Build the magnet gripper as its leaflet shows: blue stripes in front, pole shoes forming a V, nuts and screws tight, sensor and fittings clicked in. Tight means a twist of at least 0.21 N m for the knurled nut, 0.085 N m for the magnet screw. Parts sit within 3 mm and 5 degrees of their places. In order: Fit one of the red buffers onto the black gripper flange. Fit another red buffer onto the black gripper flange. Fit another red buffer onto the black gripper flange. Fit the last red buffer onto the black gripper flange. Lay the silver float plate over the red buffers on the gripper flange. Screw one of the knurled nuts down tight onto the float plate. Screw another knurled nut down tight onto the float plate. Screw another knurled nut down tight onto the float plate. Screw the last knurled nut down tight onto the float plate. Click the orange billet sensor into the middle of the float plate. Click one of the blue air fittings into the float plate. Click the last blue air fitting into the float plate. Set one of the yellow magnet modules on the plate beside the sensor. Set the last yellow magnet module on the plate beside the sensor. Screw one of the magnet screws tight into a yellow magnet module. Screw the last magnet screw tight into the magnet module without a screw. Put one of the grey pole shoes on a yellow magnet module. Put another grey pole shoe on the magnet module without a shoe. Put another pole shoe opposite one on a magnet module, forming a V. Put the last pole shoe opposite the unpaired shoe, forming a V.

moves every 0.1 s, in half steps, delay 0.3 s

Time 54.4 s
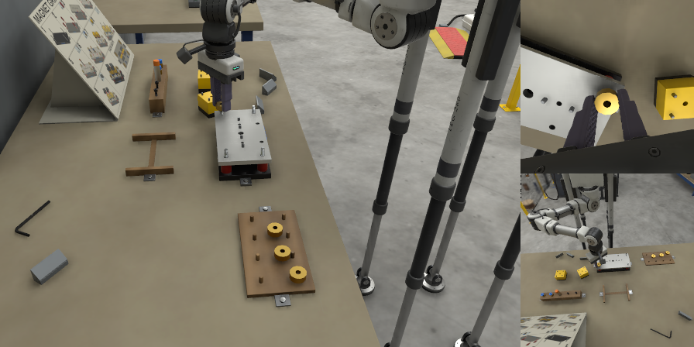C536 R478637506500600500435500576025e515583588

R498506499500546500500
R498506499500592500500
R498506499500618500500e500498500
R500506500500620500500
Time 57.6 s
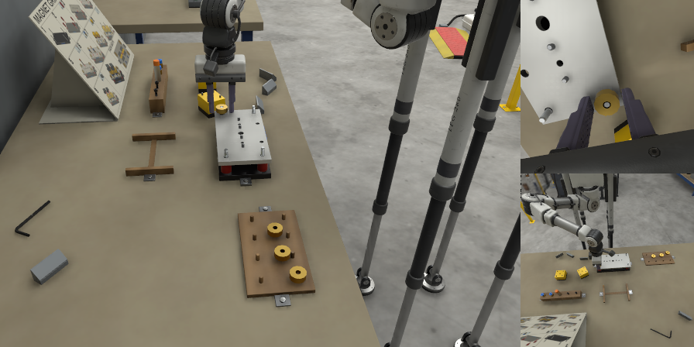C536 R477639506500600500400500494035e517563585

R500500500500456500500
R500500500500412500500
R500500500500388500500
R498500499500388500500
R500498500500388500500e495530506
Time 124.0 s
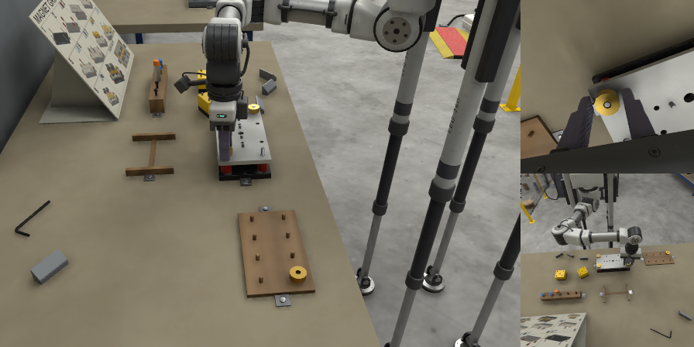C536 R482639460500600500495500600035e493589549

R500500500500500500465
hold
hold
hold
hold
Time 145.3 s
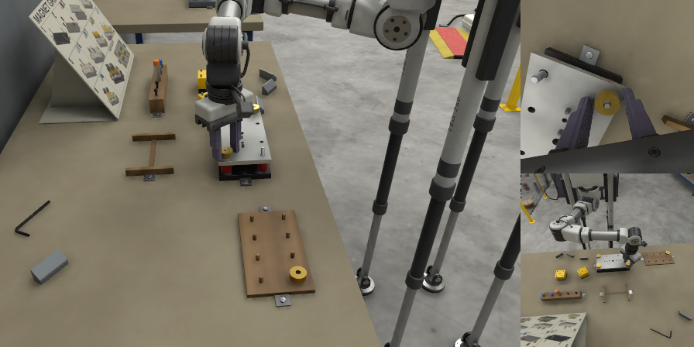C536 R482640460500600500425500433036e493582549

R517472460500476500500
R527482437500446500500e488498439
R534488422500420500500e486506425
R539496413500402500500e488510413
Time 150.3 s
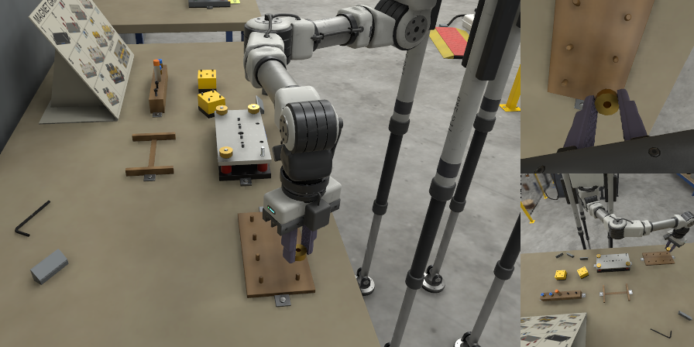C536 R514639390500600500581501559025e503587478

R480482605501404498500
R480488607500400500500e468508600
R480494607502400501500e474514600
R480498610502402501500
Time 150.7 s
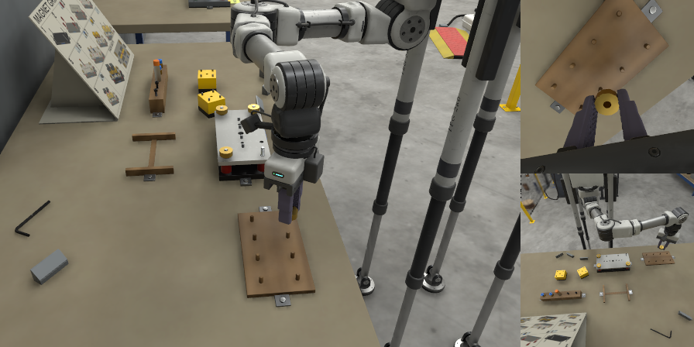C536 R511632407500600500537500593025e496584492

R480498610503402500500
R479502609501400498500e493498610
R480502607501400498500e501484614
R480502607500404500500
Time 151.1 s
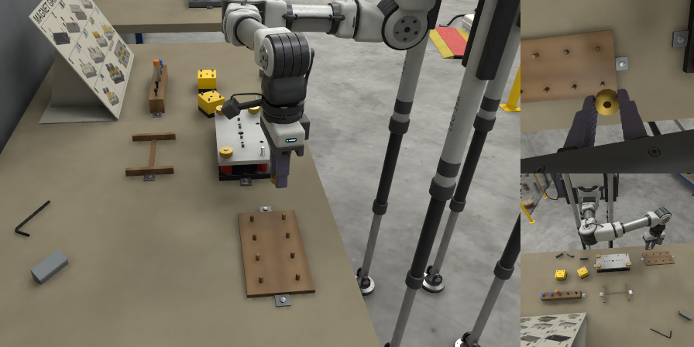C536 R507631428499600500470500595025e490585513

R482500599502418501500
R484502587503436500500
R487506564503460500500
R490510544501482498500
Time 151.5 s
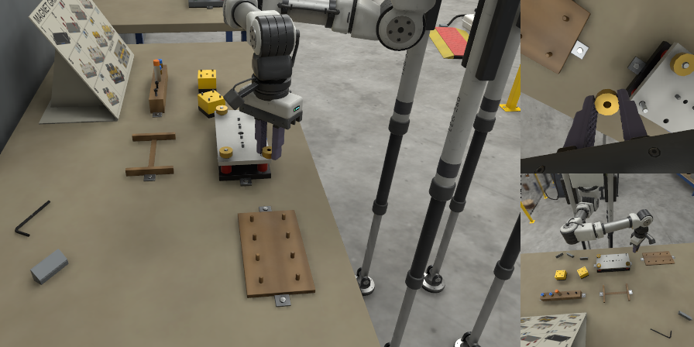C536 R503631450500600499417500555025e490584535

R496508520500494500500
R499504507
hold
hold
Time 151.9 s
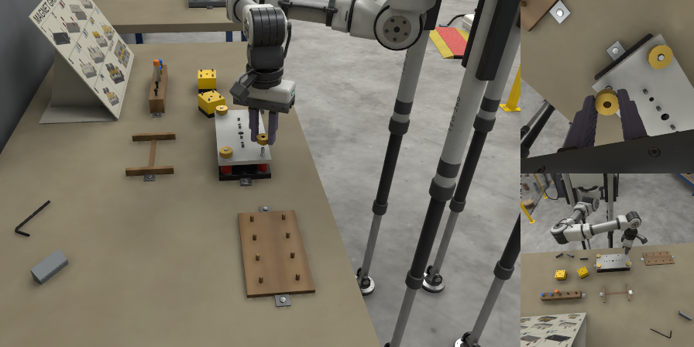C536 R501632461500600500406500534025e493587549

hold
R500508500
R500518500
R500526500
R500526500
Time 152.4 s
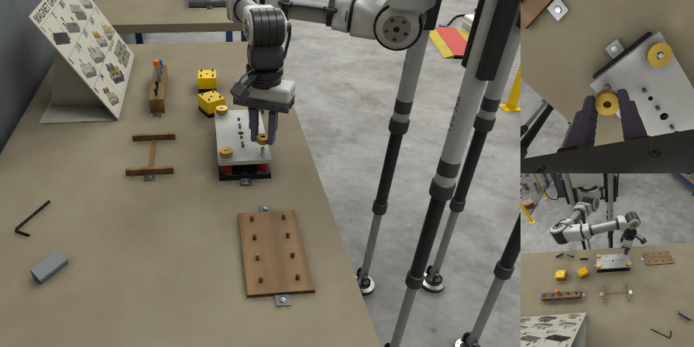C536 R501633462500600500406500533025e493587550

R500522500
R500518500
R500510500
hold
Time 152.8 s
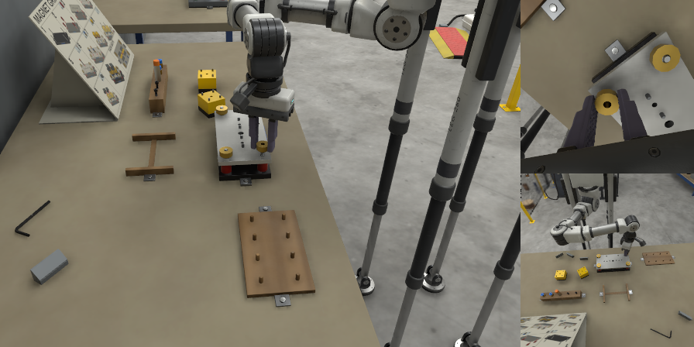C536 R501638462500600500406500533025e493589551

hold
R500504500500546500500
R500504500500592500500
R500504500500618500500e500496503
R500504500500620500500
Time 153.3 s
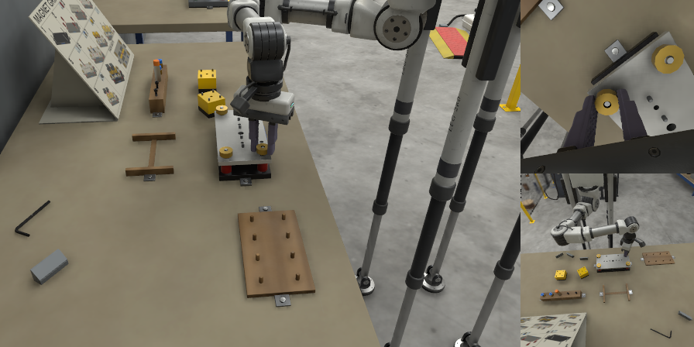C536 R501639462500600500406500533025e493590551

R500504500500620500500
R500504500500620500500
R500504500500622500500e500496503
R500504500500622500500
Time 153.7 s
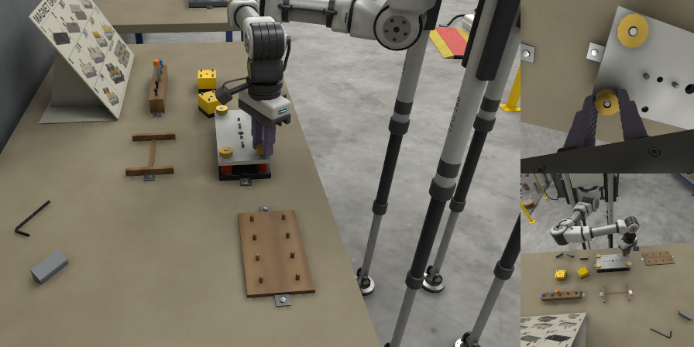C536 R501639462500600500449499586025e493589551

R500504500500620500500
R500504500500620500500
R500504500500622500500e501496506
R500504500500622500500
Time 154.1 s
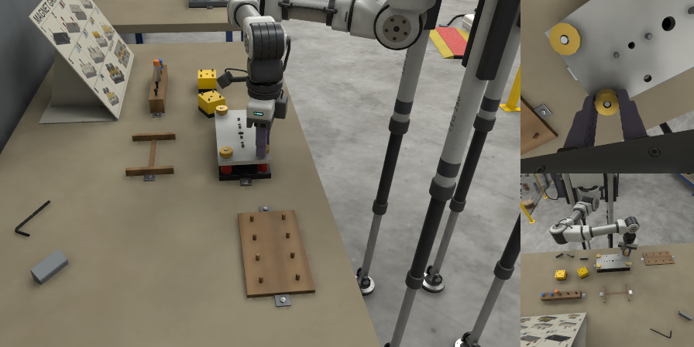C536 R501639462500600500519500598025e493587551

R500504500500620500500
R500504500500620500500
R500504500500620500500
R500504500500622500500e501492498
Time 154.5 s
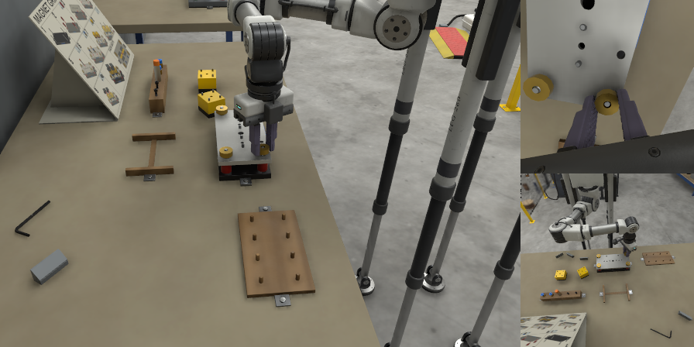C536 R501639462500600500590500543025e493586551

R500504500500622500500
R500504500500620500500
R500504500500620500500
R500504500500620500500
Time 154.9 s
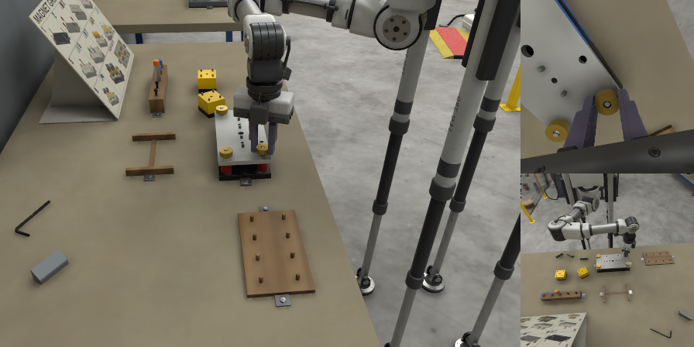C536 R501639462500600500593500463025e494583551

R500504500500622500500e500492503
R500504500500622500500
R500504500500620500500
R500504500500620500500
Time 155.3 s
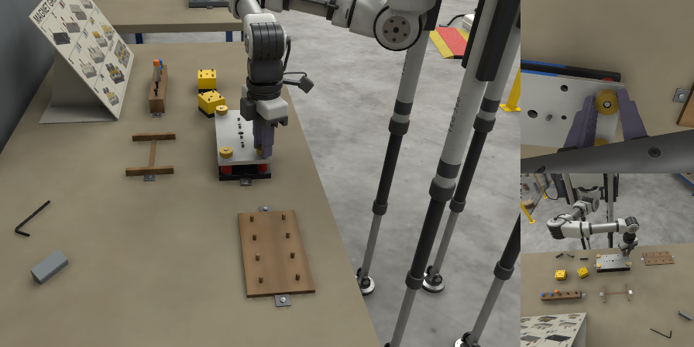C536 R501639462500600500545500411025e494579552

R500504500500620500500
R500504500500614500510
R500504500500576500500
hold
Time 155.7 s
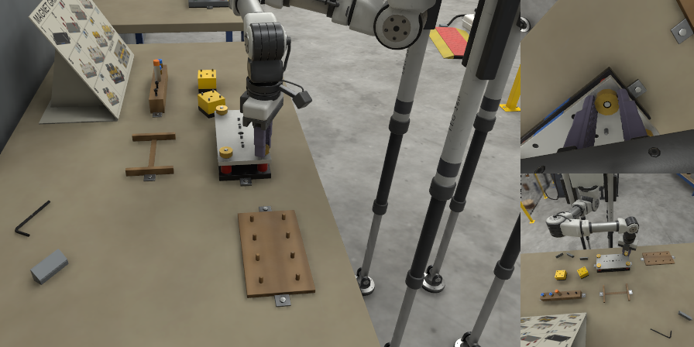C536 R501639462500600500456500410025e494577551

hold
hold
hold
R500498500500458500500
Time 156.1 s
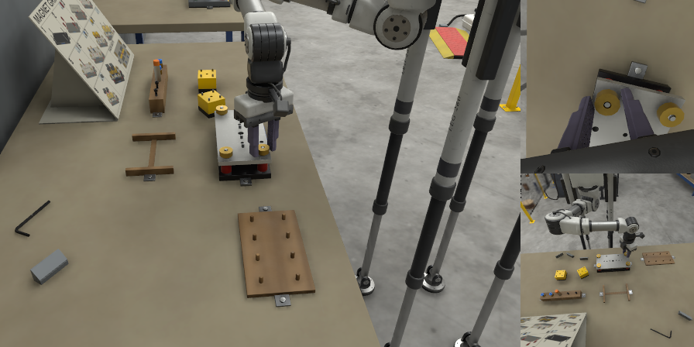C536 R501639462500600500416500445033e495574551

R500500500500414500500
R500500500500388500500e496526502
R500500500500386500500
R500500500500386500500
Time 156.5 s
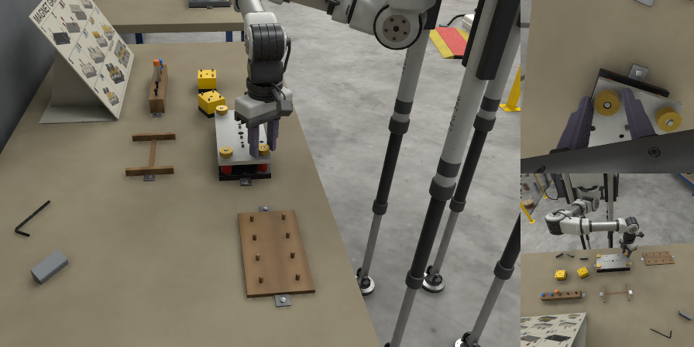C536 R501639462500600500427500432035e495574551

R498500499500388500500
R500500500500388500500
R500500500500386500500
R500500500500386500500
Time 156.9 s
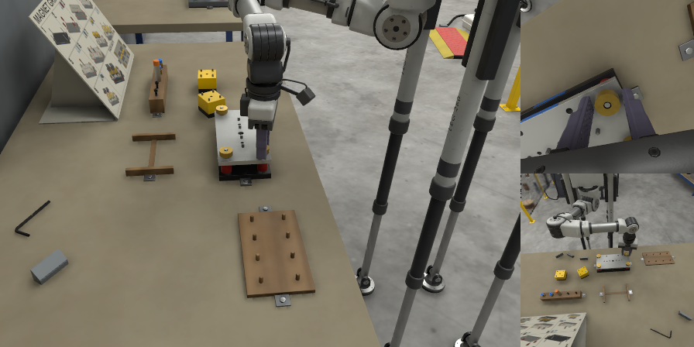C536 R501639462500600500497500400035e494578552

R500500500500386500500e497520503
R500500500500386500500
R500500500500386500500
R500500500500388500500
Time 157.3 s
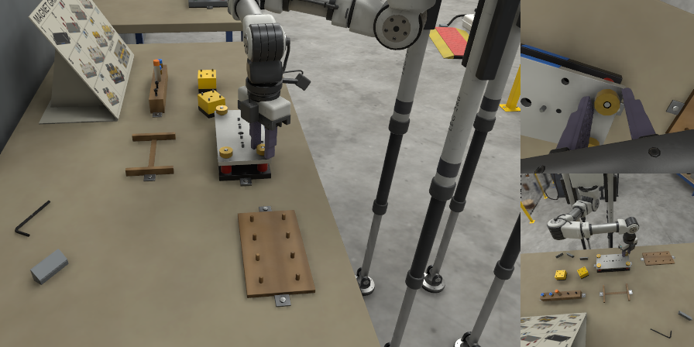C536 R501639462500600500568500427035e494581551

R500500500500388500500
R500500500498386499500
R500500500498386499500e500516500
R500500500500388500500
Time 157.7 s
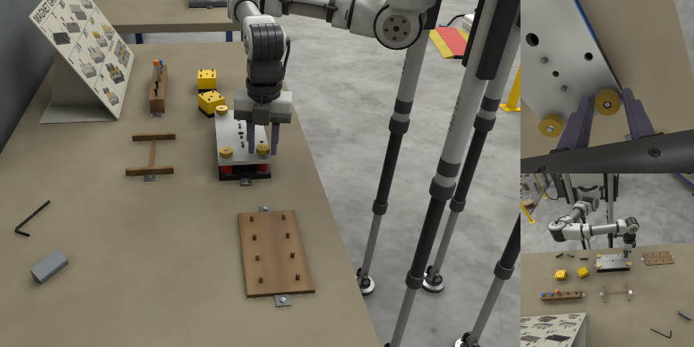C536 R501639462500600501600500496035e493584551

R500500500499388502500
R500498500499386502500
R500500500500386500500
R500500500500386500500
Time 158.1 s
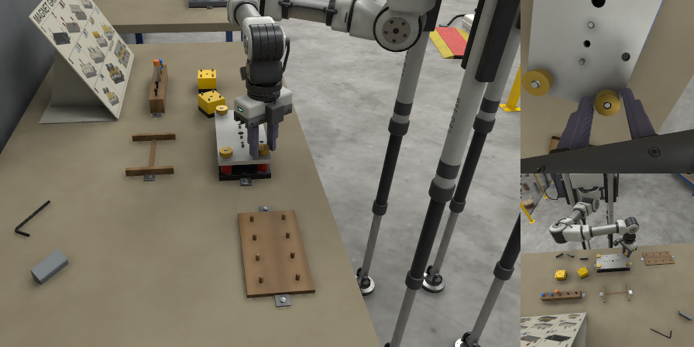C536 R501639462500600500573500568035e493586551

R500500500500388500500
R500500500500388500500
R500500500500394500500
R500500500500430500500
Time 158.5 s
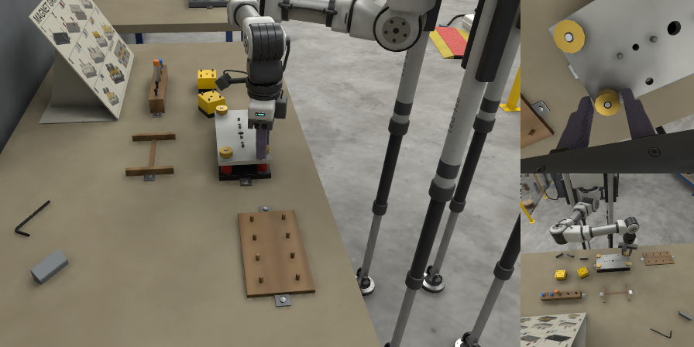C536 R501639462500600500503500600035e493588551

R499500502500470500500
hold
R500500500500500500465
hold
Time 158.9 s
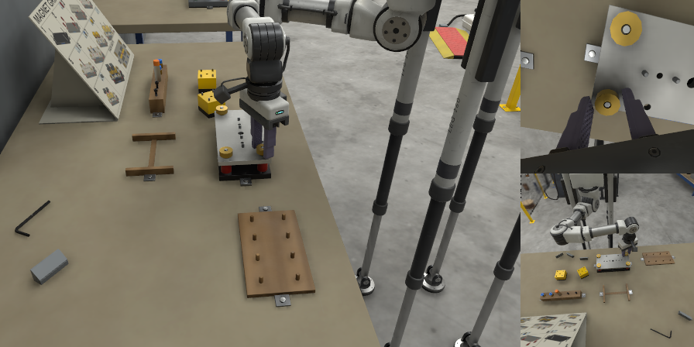C536 R501639462500600500447500585035e493589551

hold
hold
hold
hold
R500500500500508500500
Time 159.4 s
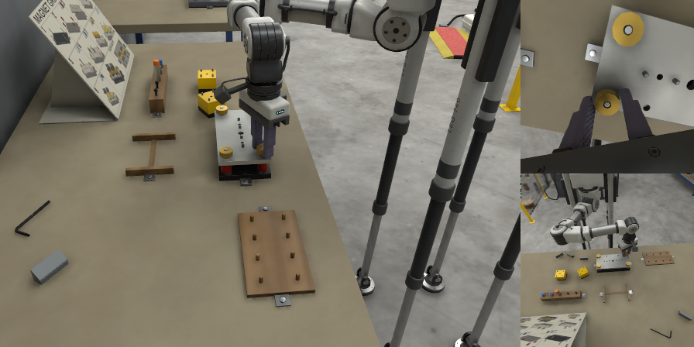C536 R501639462500600500446500584026e493589551

R500500500500544500500e500502497
R500500500500584500500
R500500500500608500500
R500500500500614500500
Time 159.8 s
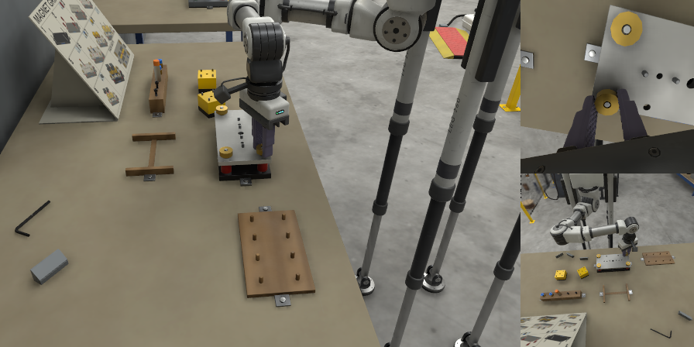C536 R501639462500600500450500586025e493589551

R500500500501614498500e500494500
R500500500501614498500
R500500500500614500500
R500500500500614500500
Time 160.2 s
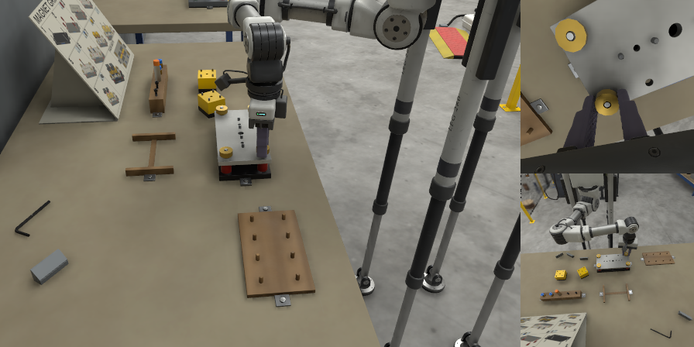C536 R501639462500600500520500598025e493588551

R500500500501614498500e500494500
R500500500501614498500
R500500500501614498500
R500500500501614498500
